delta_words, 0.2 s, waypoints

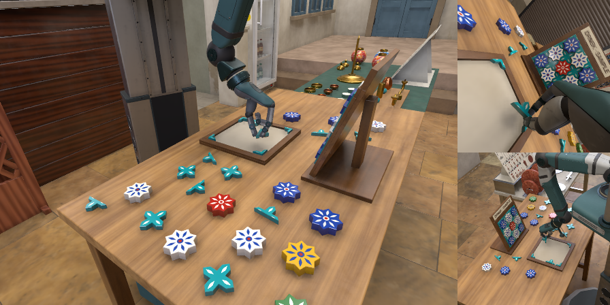R 72 331 693, -7 97 -24, 94 -2 -34, 0, tips 15 36 124, 17 56 125, 6 44 70. Base. Camera 392, -2 49 87, 100 4 0

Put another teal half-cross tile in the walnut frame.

R left 41 away 33 tipnear 1 ccw 1 open 1t501503499i500497499m500500500 B500500500
